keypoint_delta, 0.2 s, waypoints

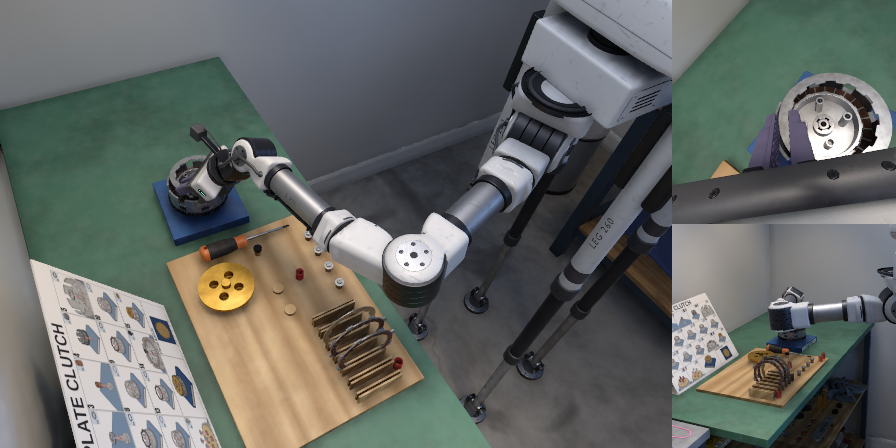R -259 817 735, -70 67 24, 32 -1 95, 12. Base. Camera 933, 5 78 62, 100 -7 0

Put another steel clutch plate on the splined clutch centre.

R500501501504500510497500488 B500500500
